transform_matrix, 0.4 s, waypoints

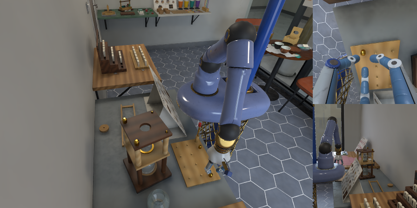R 176 421 88, 0 0 -100, 81 -59 0, 28, tips 0 -22 146, 19 11 146, -19 11 146. Base. Camera 522 784 815, -17 -75 -64, -98 20 2
matrix: 0.585 0.811 0.001 0.176 0.811 -0.585 -0.001 0.421 0.000 0.002 -1.000 0.088; gripper: 0.028; thumb: 0.000 -0.022 0.146; index: 0.019 0.011 0.146; middle: -0.019 0.011 0.146
base: 0.000 0.000 0.000

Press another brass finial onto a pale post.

matrix: 0.584 0.812 -0.001 0.170 0.812 -0.584 0.003 0.420 0.002 -0.002 -1.000 0.056; gripper: 0.027; thumb: 0.000 -0.021 0.146; index: 0.018 0.011 0.146
